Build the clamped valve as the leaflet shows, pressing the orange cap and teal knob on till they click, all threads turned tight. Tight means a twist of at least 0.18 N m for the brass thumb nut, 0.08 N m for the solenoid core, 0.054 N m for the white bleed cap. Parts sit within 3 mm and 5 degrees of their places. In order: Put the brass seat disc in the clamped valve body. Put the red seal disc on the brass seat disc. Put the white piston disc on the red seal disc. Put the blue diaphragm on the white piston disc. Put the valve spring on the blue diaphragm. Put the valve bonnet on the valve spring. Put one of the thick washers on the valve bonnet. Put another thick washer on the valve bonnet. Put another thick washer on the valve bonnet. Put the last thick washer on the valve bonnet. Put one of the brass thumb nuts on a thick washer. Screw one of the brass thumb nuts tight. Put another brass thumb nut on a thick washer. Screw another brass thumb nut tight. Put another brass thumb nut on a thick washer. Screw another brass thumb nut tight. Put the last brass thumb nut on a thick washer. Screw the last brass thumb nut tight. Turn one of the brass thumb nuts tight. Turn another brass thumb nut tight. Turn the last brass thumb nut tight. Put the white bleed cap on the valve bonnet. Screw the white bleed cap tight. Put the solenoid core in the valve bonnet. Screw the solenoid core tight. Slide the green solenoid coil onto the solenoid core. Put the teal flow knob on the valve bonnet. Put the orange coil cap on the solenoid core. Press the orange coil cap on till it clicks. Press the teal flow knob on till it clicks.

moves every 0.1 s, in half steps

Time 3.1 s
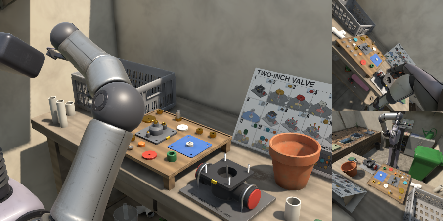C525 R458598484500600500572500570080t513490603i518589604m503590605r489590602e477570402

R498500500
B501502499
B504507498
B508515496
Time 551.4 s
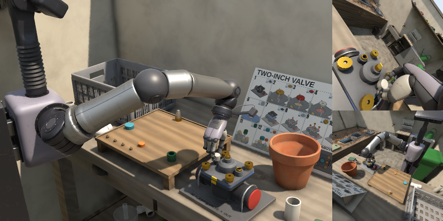C525 R533659506500600501449501414013t512521604i513557605m505537562r492534555e486592486

R498498502498452500500i500495500
R498498502500518500500t500501500i500498500
R498500502500574500500t500507498i501493498m500500499r500500499
R498500500500612500500t501512497i502488496m500500497r500500497
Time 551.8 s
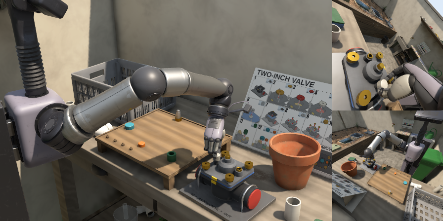C525 R533659506500600501456501410010t512523604i513555606m505537562r492534555e485592485

R498498500500632502500t501514496i502486495
R498498502500638502500t502515496i502486495m500500497
R498498502500634502500t503511497i502490497r500500499
R498498502500600502500t502503499i500497499m500500501r500500501
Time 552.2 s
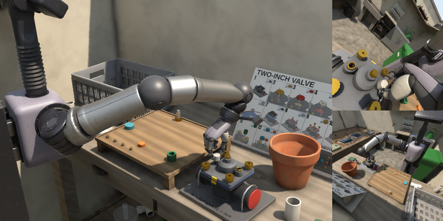C525 R533659506500600501408501460008t509524604i513553605m505537559r492534553e489599486

R498498502500560500500t502499500i499501500
R498498502500486500500t503497500i499503500
Rt503497500i500503500
hold
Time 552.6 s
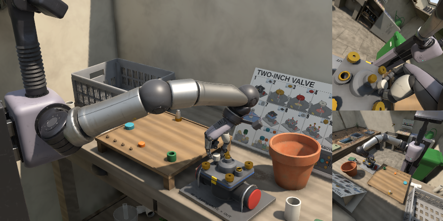C525 R533659506500600501404501474012t511521604i513557605m505537560r492534554e489600485

hold
Ri500501500m500500501
Rr500500501
Rt501500501m500500501
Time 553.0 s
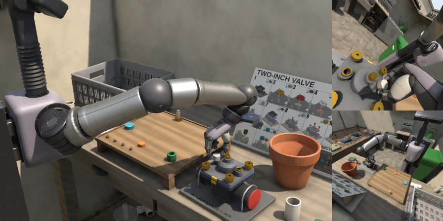C525 R533659506500600501405500468014t511520604i513558605m505537561r492534554e489600485

R496496500500492498500m500500501r500500501
R498496500500468498500r500500501
R498496500500442498500t501500500
R498498502498422500500
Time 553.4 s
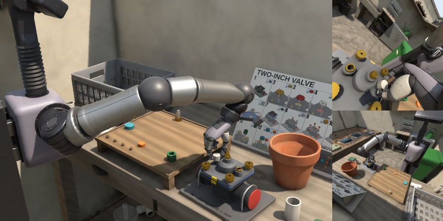C525 R533659505501600501412501452014t512520605i513558605m505537562r492534555e489598485

R496498502498418500500
R498498502498438500500
hold
hold
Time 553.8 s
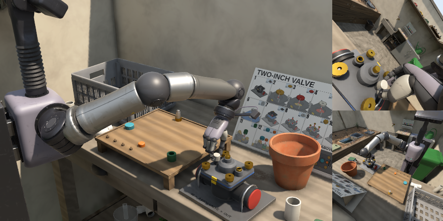C525 R533659506500600500431500427014t513520605i513558605m505537562r492534555e488595486

R498498502
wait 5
R498498502
hold
hold
hold
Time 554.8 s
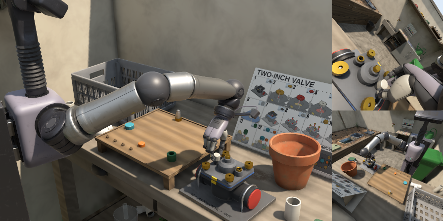C525 R533659506500600500432500427014t513520605i513558605m505537562r492534555e487595486

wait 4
Rt500505500i500496500
hold
Rt500505500i500496500
Rt500501500i500499500
Rt501511497i501490497m500500499r500500499
Rt502521492i503480492m500500497r500500497
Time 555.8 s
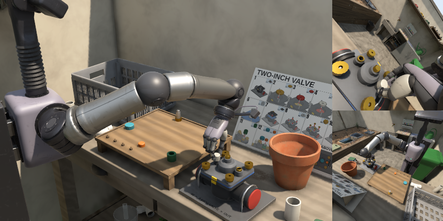C525 R533659506500600500432500427009t513524605i513555605m505537562r492534555e487595486

Rt503527488i504474488
Ri504475489m500500497
R496498502500506500500t502526489i504474489m500500497r500500498
R496498502500516500500r500500498
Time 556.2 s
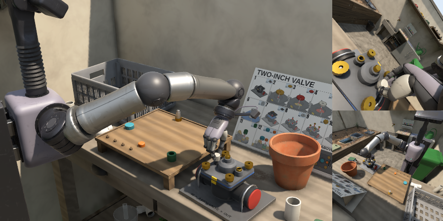C525 R533659506500600500432500427007t513526604i514554605m506537558r492534552e488595486

R496498502502526500500t502519493i502481493m500500497r500500498
R496498502502534500500t502514495i502486495r500500498
R496498502500536500500t502515495i502485495m500500498r500500498
R496498502500538500500t503518494i502483494m500500498r500501498
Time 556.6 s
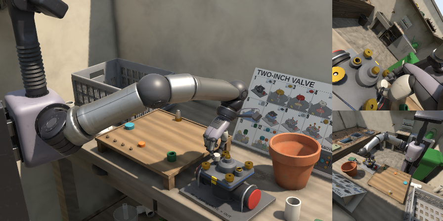C525 R533659506500600501423501436008t512525604i514554605m506537555r492534550e488597486

R498498502500538500500t504522492i502481492m500500498r500501498
R498498502500538500500t505524491i503478491m500501498
R496498504500534500500t507527489i505476489r500501499
R496498504500526500500t508527489i504475489
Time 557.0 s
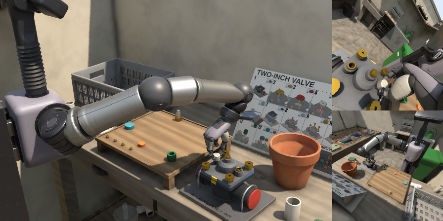C525 R533659506500600500411500455007t510525604i517553605m506538553r492535548e489599486

R498498500500520500500r500501499
R498498502502514500500t509527489
R496498504500498500500
hold
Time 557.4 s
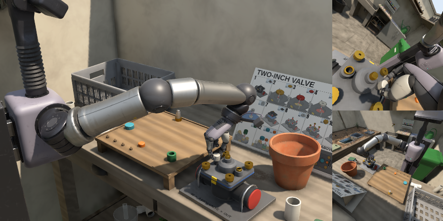C525 R533659505500600500407500462008t508525604i513553605m506538553r492536547e489599485

Rt511528488i504477489
hold
hold
Rt508520493i502483494
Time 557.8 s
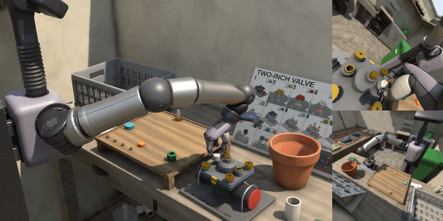C525 R533659506500600500409500460008t509525604i515553605m506538553r492536547e489599486

Rt502506499i500495499
Rt499499500i499501500
Rt499498500i499502500
R498498502t500497500i499503500
Rt501495500i500504500
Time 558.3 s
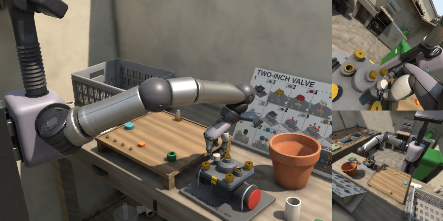C525 R533659506500600500409500459012t508522604i514556605m506538553r492536547e489599486

Rt503495500i500506500m500499504r500499504
Ri499504500m500500505
Rt503499500i499501500m500500505r500499504
Ri499500500m500500505r500499505
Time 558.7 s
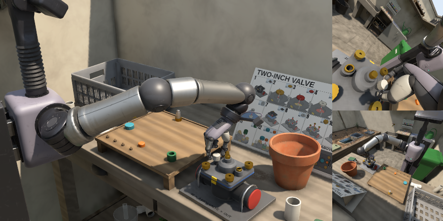C525 R533659506500600500409500459019t511518604i513560605m506538558r492535551e489599486

Rm500499504
Rm500499504r500499504
hold
Rr500500501
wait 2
R496478500
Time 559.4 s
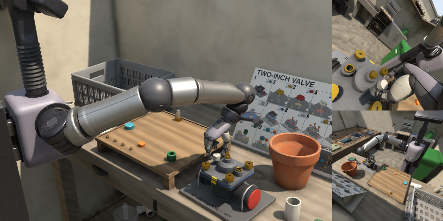C525 R533659506500600500409500459018t512518604i513561605m506536562r492534555e489599486

R496454502
R496428506500496500500
R493416514500488500500e482460527
R490430529500476500500e480458541
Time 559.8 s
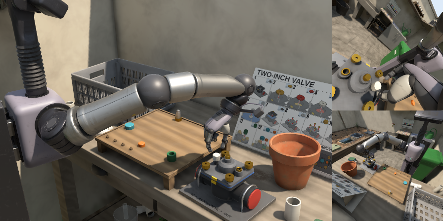C525 R533651506500600500409500458018t512518604i513561605m506536562r492534555e488596486

R485454543500462500500
R483476555498454500500
R482490559498448500500
R482496561500448500500
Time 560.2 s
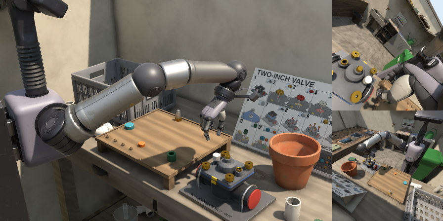C525 R531645513500600500421500439018t512518604i513561605m506536562r492534555e485591493

R482498561500446500500t500501500i500499500
R482498561500446498500i500499500
R482498561500446498500i500499500
R482498561500448500500i500501500
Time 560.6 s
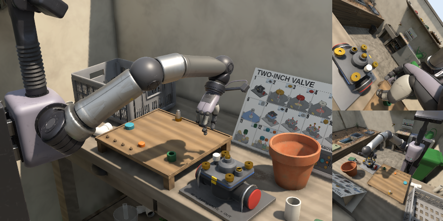C525 R528645523500600500441500419017t512519604i513560605m506536562r492534555e483589499

R482498561500448500500
R480498561500448500500t500499500
R480498563500446500500
R480498563500446500500i500499500
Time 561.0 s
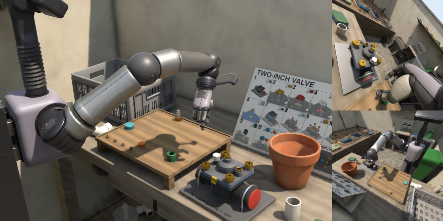C525 R526645532500600500466500406018t512518604i513561605m506537562r492534555e481587504

R482498561500446500500
R482498561500446500500
R482498561500448500500t501501500
R482498561500448498500
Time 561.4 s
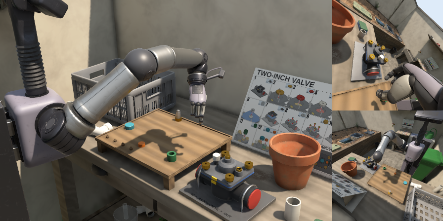C525 R523645541500600500495500400018t512518604i513560605m506537562r492534555e478586508

R482498561500448498500
R482498561500446500500
R480500561500446500500e480490525
R480500561500446500500e478490525
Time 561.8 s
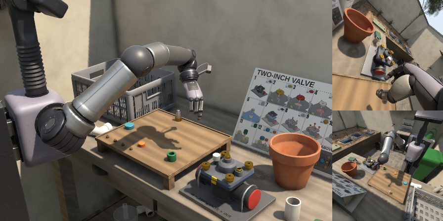C525 R521645551500600500523500403017t513519604i513560605m506537562r492534555e476584512

R480498561500446500500
R480498561500446500500
R482498561500446500500
R482498561500448500500
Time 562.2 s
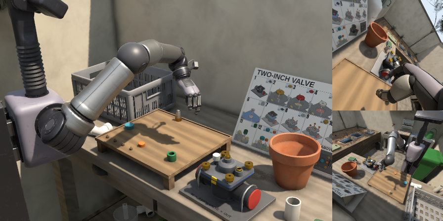C525 R518645560500600500550500413017t513519604i513560605m506537562r492534555e473583515

R482498561500448500500i500499500
R482498561500448500500i500499500
R482498561500446500500i499500500
R482500561502446500500i500501500
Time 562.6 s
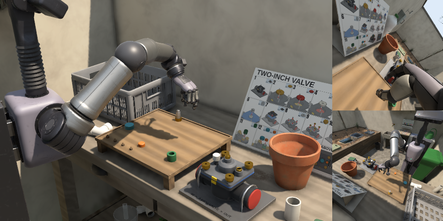C525 R516645569500600499572500431016t513519604i513560605m506537562r492534555e471583517

R482500561502446500500
R482500561502446498500
R482498561500448498500
R482498561500448498500i500499500
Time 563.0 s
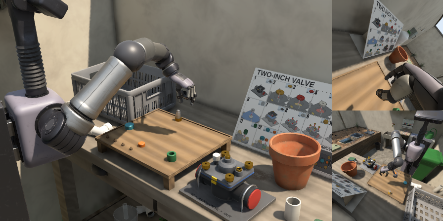C525 R513645579500600500589500454017t513519604i513561605m506537562r492534555e471583519

R482498561500446500500
R482498561500446500500
R482498559500446500500
R482498559500448500500
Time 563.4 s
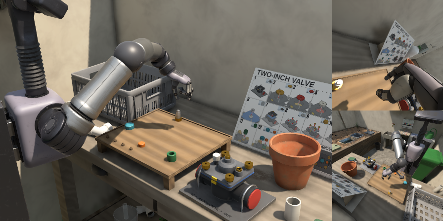C525 R511645588500600500598500481016t513519604i513560605m506537562r492534555e470584520

R482498559500448500500
R483498557500450500500
R485498555500452500500
R485500551502456500500
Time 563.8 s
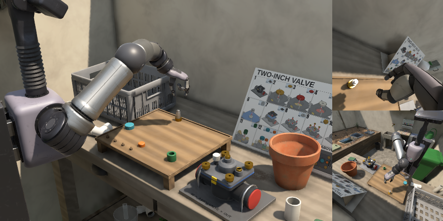C525 R508645597500600499600500508016t513519604i513560605m506537562r492534555e471585522

R485504547502458500500
R487512543502462500500
R488524539500466498500
R490542529500474500500
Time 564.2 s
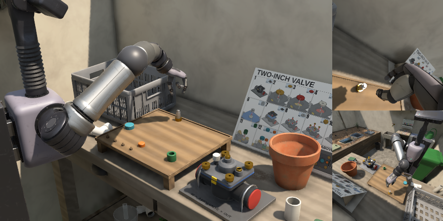C525 R506647604500600500596500529016t513519604i513560605m506537562r492534555e472588523

R493554520500482500500
R495560512e505518512
R498558504
R498550502500498500500
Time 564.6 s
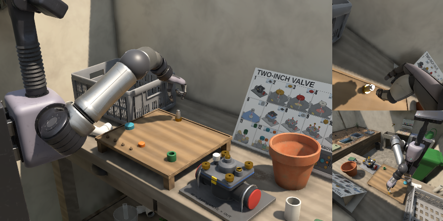C525 R506654607500600500593500536016t513519604i513560605m506537562r492534555e473591525

R498542500
R498532500
R498524500
hold
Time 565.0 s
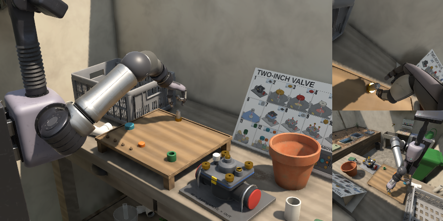C525 R506662607500600500593500537016t513519604i513560605m506537562r492534555e474593526

hold
hold
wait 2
R498510500
R498520500
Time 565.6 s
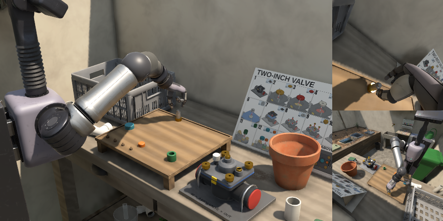C525 R506663607500600500593500537016t513519604i513560605m506537562r492534555e474594527

R498530500
R500534500
R500532500502500500500
R500530500
